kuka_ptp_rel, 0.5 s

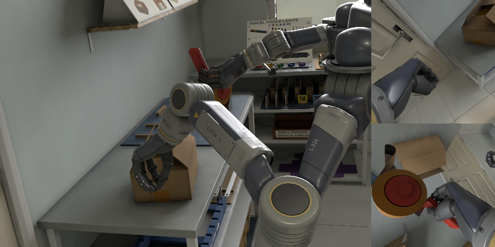R joints 79 90 -87 131 36 -46 -59, 509 -246 334, 95 -31 0, 24 74 -62, 15, tips 17 32 124, 23 63 126, 4 61 125, -11 59 120, -27 57 109. L joints 63 68 -70 109 56 -82 27, 498 250 213, 0 0 -100, -99 15 0, 0, tips 12 -44 122, 22 -49 125, 4 -51 126, -12 -51 122, -28 -52 109. Torso joints 548. Base. Camera 119 1083 668, 32 -89 -33, -95 -30 -11

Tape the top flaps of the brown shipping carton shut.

R: PTP_REL {A1 0.20, A2 0.01, A3 0.04, A4 0.13, A5 0.04, A6 0.07, A7 -0.03}
R: GRIP(0.1)
L: PTP_REL {A1 0.04, A2 0.02, A3 0.02, A4 0.18, A5 -0.01, A6 -0.08, A7 0.10}
SET_base({forward -2.3, left 55.1, turn_left -0.73})
